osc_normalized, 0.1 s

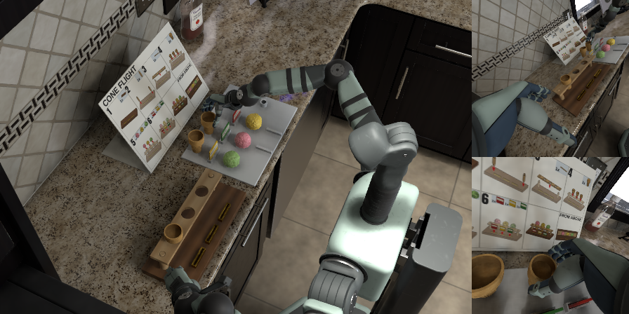R 659 -295 83, 27 35 -90, 79 -61 0, 66, tips 12 0 105, 18 79 106, 3 78 105, -11 78 102. L 382 331 258, -14 -39 -91, -94 33 0, 81, tips 13 10 103, 18 -89 104, 3 -90 105, -11 -90 102. Base. Camera 64 819 1506, 25 -56 -79, -90 -43 2

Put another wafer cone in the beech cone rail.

[0.001, 0.006, -0.009, 0.000, 0.000, 0.000, -0.62, 0.000, -0.025, 0.000, 0.000, 0.007, -0.006, 0.000, 0.000, 0.000, 0.000, 0.000, 0.000, 0.000, 0.000, 0.000, 0.000, 0.000, 0.000, -1.00, 0.000, 0.000, 0.000, 0.000, 0.000, 0.000, 0.000, 0.000, 0.000, 0.000, 0.000, 0.000, 0.000, 0.000, 0.000]
